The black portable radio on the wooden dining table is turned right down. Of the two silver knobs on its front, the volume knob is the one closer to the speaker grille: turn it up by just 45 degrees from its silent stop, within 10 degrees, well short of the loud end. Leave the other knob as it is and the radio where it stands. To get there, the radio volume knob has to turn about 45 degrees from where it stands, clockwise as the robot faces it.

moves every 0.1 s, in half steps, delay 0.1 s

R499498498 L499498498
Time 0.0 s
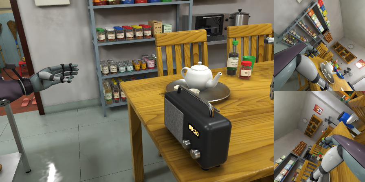C522 R590522370483491598599500517114t515476637i521609641m504609641r487610636l472611618e518499245 L435557438599502510510509401114t515524637i521391641m504391641r487390636l472389618e385504338

Lm500502500
L499498498i498500500m500520499r500512501l500503502
Li496500500m500553482r501549491l498528508
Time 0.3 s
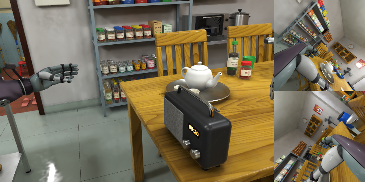C522 R590522370483491598599500517114t515476637i521609641m504609641r487610636l472611618e518499245 L435557438599502510510509401114t515524637i521391641m504396640r487392636l472389618e385504338

Li495500500m502566459r502571464l501567494
Li496500500m503550444r504561438l505576460
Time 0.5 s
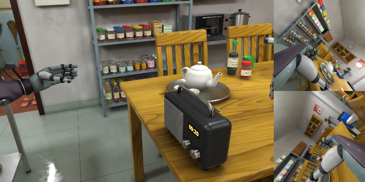C522 R590522370483491598599500517114t515476637i521609641m504609641r487610636l472611618e518499245 L435557438599502510510509401093t515525637i517391641m504442623r489439626l471421626e385504338

Lr502528448l507547439
Lr501507474l504514453
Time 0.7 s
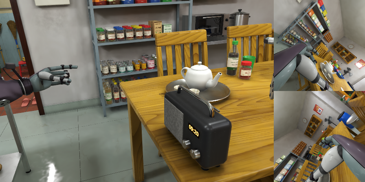C522 R590522370483491598599500517114t515476637i521609641m504609641r487610636l472611618e518499245 L435557438599502510510509401083t515525637i515391641m507464586r491467580l476471585e385504338

Lm500501494r501501492l502498482
Lt500499500i500501500r500501495l501499494
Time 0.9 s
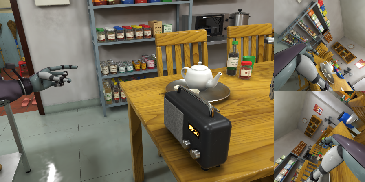C522 R590522370483491598599500517114t515476637i521609641m504609641r487610636l472611618e518499245 L435557438599502510510509401082t515525637i515391641m507465582r491468575l477469566e385504338

L503498495t500489502i500512500
L506498491496502501500t500487502
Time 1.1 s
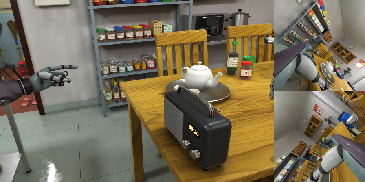C522 R590522370483491598599500517114t515476637i521609641m504609641r487610636l472611618e518499245 L435557438599502510510509401079t515523638i515394641m507465580r491468571l478469563e385504338

L518496478489506503500t500485502i500512500
L533496461478510505500i500512500
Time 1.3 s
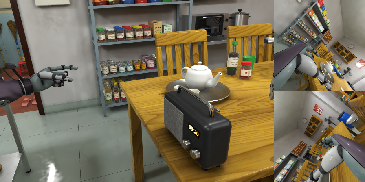C522 R590522370483491598599500517114t515476637i521609641m504609641r487610636l472611618e518499245 L436557437600503509509507401064t515513639i515403641m507465580r491468570l478469563e384504337

L551498441469516506500i500512500
L564502428463518509500i500512500
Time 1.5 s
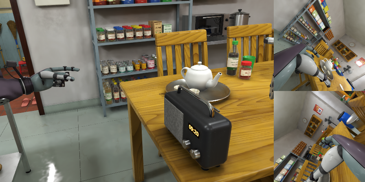C522 R590522370483491598599500517114t515476637i521609641m504609641r487610636l472611618e518499245 L440557433600504505505499400054t515506642i515411641m507465580r491468570l478469563e383503333

L570506421460520512500t500496498i500512500
L575510420459520514500t500490499i500512500
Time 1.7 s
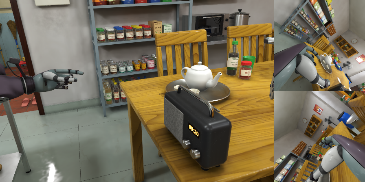C522 R590522370483491598599500517114t515476637i521609641m504609641r487610636l472611618e518499245 L446557427600507499500488401051t515507640i515418641m507465580r491468570l478469563e381502328

L575514418459520516500t500489500i500512500
L577520419458520518500t500489500i500505500
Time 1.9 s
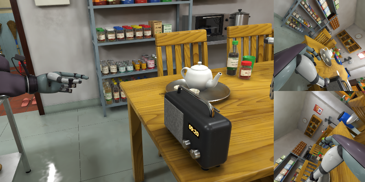C522 R590522370483491598599500517114t515476637i521609641m504609641r487610636l472611618e518499245 L452559420599510492495476403039t515499640i515426641m507465580r491468570l478469563e380502324

L579524419458518518500t500491500i500505500
L583526420460516520500t500492500
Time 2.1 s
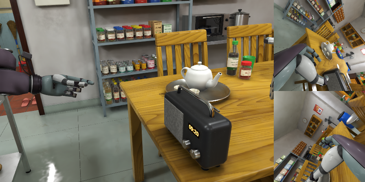C522 R590522370483491598599500517114t515476637i521609641m504609641r487610636l472611618e518499245 L458561413598514485491465407032t515493640i515428641m507465580r491468570l478469563e379502321

L585530421460516520500t500493500
L586532423459516522500t500502500i500504499
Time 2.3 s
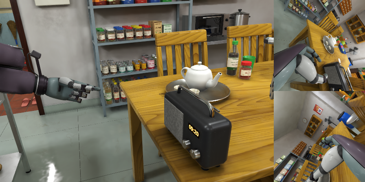C522 R590522370483491598599500517114t515476637i521609641m504609641r487610636l472611618e518499245 L465563407596517479489454412026t515488640i515431641m507465580r491468570l478469563e379501320

L586538425457514522500t500492499i501514496m500500497r500499497l500499498
L588540426457512522500t500499500i499500500m500501500r501500500l499500500
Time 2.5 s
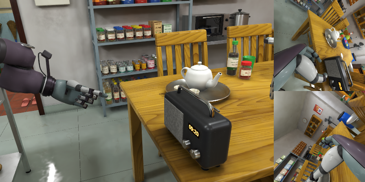C522 R590522370483491598599500517114t515476637i521609641m504609641r487610636l472611618e518499245 L472566400594520473488443418024t515488640i515435639m507465580r491468570l478468562e380501320

L589542428459510522500t500497500i500496501m500500501
L590544431459510524500r500500502l500500501
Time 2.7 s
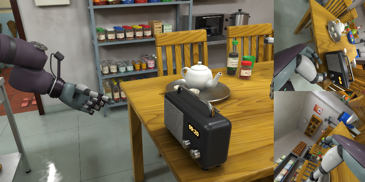C522 R590522370483491598599500517114t515476637i521609641m504609641r487610636l472611618e518499245 L479570394592522468490433426021t515485640i515434640m507465580r492468570l477469562e382501322

L593546435459510524500
L595548438459508524500i500499500
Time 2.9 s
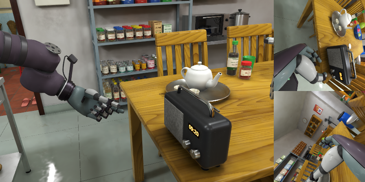C522 R590522370483491598599500517114t515476637i521609641m504609641r487610636l472611618e518499245 L486574389590524462493425435022t515485640i515431640m507465580r491468570l478468563e386500326

L596550440459506524500
L600552443458504526500
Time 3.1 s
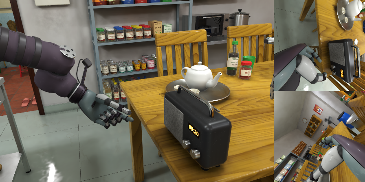C522 R590522370483491598599500517114t515476637i521609641m504609641r487610636l472611618e518499245 L494578384587525458496417444023t515485640i515431640m507465580r491468571l478468563e390500330

L600552448458502526500
L601550452460502525500
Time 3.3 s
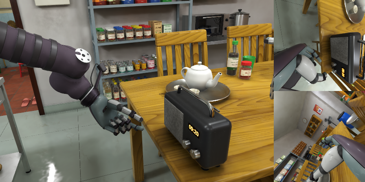C522 R590522370483491598599500517114t515476637i521609641m504609641r487610636l472611618e518499245 L502582379585526454502411454023t515486640i515431640m507465580r491468571l478468563e397501336

L591544460465500522500
R499498498 L576536468471500517500
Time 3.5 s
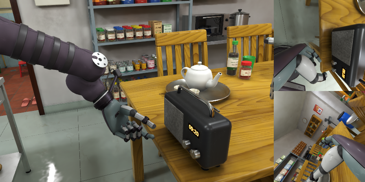C522 R590522370483491598599500517114t515476637i521609641m504609641r487610636l472611618e518499245 L510586376583526451508407464023t515486640i515431640m507465580r491468571l478468563e404502341

L556526477478498513500
L535516486
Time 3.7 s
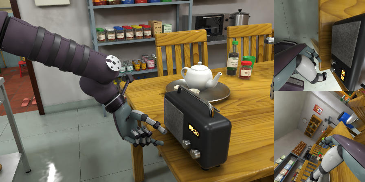C522 R590522370483491598599500517114t515476637i521609641m504609641r487610636l472611618e518499245 L515589374582526449512405471023t515486640i515431640m507465580r491468571l478468563e409503344

L517508492493498504500
hold
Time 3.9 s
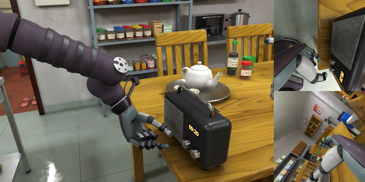C522 R590522370483491598599500517114t515476637i521609641m504609641r487610636l472611618e518499245 L517590373582526449514405473023t515486640i515431640m507465580r491468571l478468563e412504345

hold
L500498500
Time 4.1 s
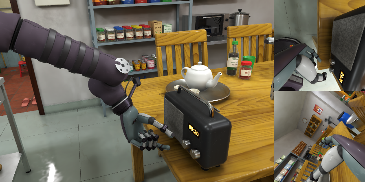C522 R590522370483491598599500517114t515476637i521609641m504609641r487610636l472611618e518499245 L518590373582526449514404474023t515486640i515431640m507465580r491468571l478468563e412504345

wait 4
L496496499
hold
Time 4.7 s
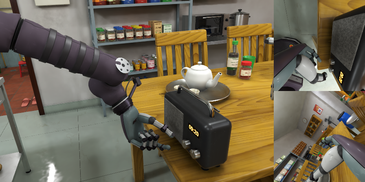C522 R590522370483491598599500517114t515476637i521609641m504609641r487610636l472611618e518499245 L518590373582526449514404474023t515486640i515431640m507465580r491468571l478468563e412504345

hold
hold
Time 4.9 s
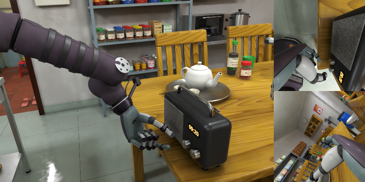C522 R590522370483491598599500517114t515476637i521609641m504609641r487610636l472611618e518499245 L517590373582526449514404474023t515486640i515431640m507465580r491468571l478468563e412504345

hold
L502502499
L506506500
L516514500
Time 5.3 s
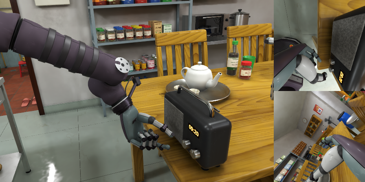C522 R590522370483491598599500517114t515476637i521609641m504609641r487610636l472611618e518499245 L518590373582526449514404474023t515486640i515431640m507465580r491468571l478468563e412504345

L524520502
L534524505
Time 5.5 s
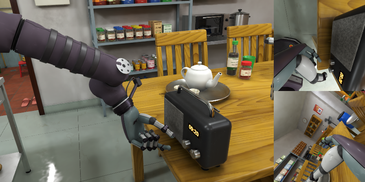C522 R590522370483491598599500517114t515476637i521609641m504609641r487610636l472611618e518499245 L519591373582526449514404474023t515486640i515431640m507465580r491468571l478468563e414505346

L537522508
L539516508
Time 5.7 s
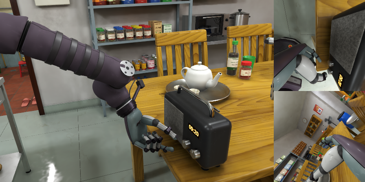C522 R590522370483491598599500517114t515476637i521609641m504609641r487610636l472611618e518499245 L522593373582526448514404474023t515486640i515431640m507465580r491468571l478468563e417506348

L539510510
L531506508
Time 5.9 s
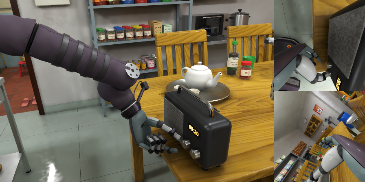C522 R590522370483491598599500517114t515476637i521609641m504609641r487610636l472611618e518499245 L525595374582526448514404474023t515486640i515431640m507465580r491468571l478468563e420507350

L525502507
L515500504
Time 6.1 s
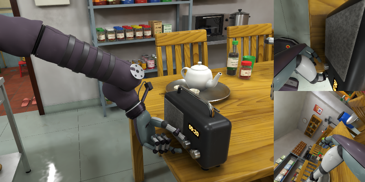C522 R590522370483491598599500517114t515476637i521609641m504609641r487610636l472611618e518499245 L528595375582526448514404474023t515486640i515431640m507465580r491468571l478468563e422508351

hold
hold
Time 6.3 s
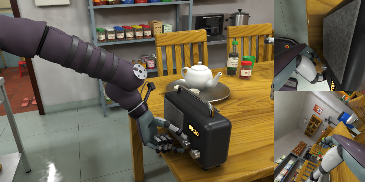C522 R590522370483491598599500517114t515476637i521609641m504609641r487610636l472611618e518499245 L529595375582526448514404474023t515486640i515431640m507465580r491468571l478468563e422508351

hold
hold
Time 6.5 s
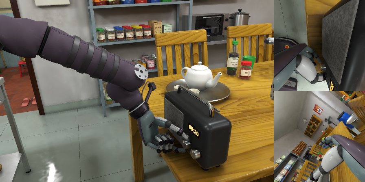C522 R590522370483491598599500517114t515476637i521609641m504609641r487610636l472611618e518499245 L530596375582526449514404474023t515486640i515431640m507465580r491468571l478468563e423508351

Lt500495500i500504500
hold
Lt500495500i500504500
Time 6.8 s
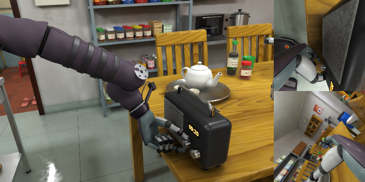C522 R590522370483491598599500517114t515476637i521609641m504609641r487610636l472611618e518499245 L530596375582526449514404474018t515482640i515434640m507465580r491468571l478468563e423508351

Lt500495500i500504500
Li500504500
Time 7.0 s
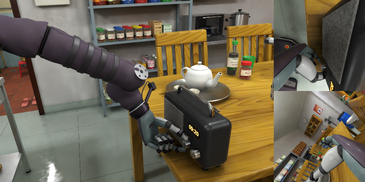C522 R590522370483491598599500517114t515476637i521609641m504609641r487610636l472611618e518499245 L530596375582526449514404474015t515480640i515436640m507465580r491468571l478468563e422508351

Lt500496500i500504500
Lt500497499i500502499m500500499r500500499
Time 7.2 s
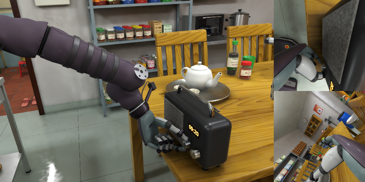C522 R590522370483491598599500517114t515476637i521609641m504609641r487610636l472611618e518499245 L530595375582526449514404474012t515478640i515439640m507465580r491468571l478468563e422508351

Lt500494498i500505498m500500496r500500496l500500497
Lt501491498i501508497
Li501507498m500500496r500500496l500500497
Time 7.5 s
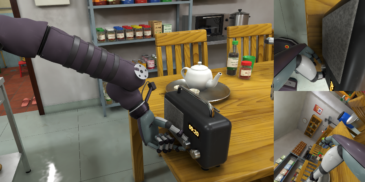C522 R590522370483491598599500517114t515476637i521609641m504609641r487610636l472611618e518499245 L530595375582526449514404474011t515478639i515439640m507465578r491468568l478468561e423508351

L498498499504500501500t501490498i501508498m500500496r500499496l500499497
L498498499508500502500t500490498m500500496l500499497
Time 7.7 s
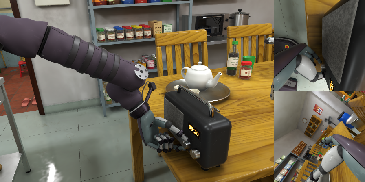C522 R590522370483491598599500517114t515476637i521609641m504609641r487610636l472611618e518499245 L530595375582526449514404474010t515477639i516440639m507465576r491468566l478468559e423508351

L498496499515500504500m500500496r500499497l500499497
L499494498525500507500m500500496r500499497l500499497
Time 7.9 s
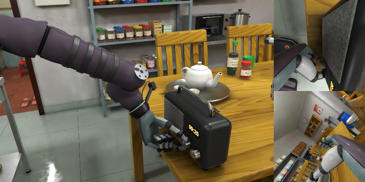C522 R590522370483491598599500517114t515476637i521609641m504609641r487610636l472611618e518499245 L530595375581528449515405472010t515477639i516440640m507465573r491467564l478467557e423507350

L499492498532500511500m500500496r500499497l500499497
L499492496538500512500
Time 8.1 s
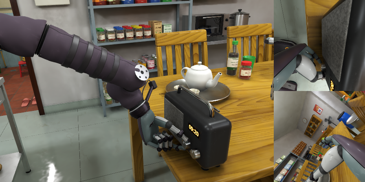C522 R590522370483491598599500517114t515476637i521609641m504609641r487610636l472611618e518499245 L530595375581533451517408465010t515477639i516441640m507465571r491466562l478467555e423506346

L499492496542500513500m500499497r500499497l499499498
L499492496542500513500
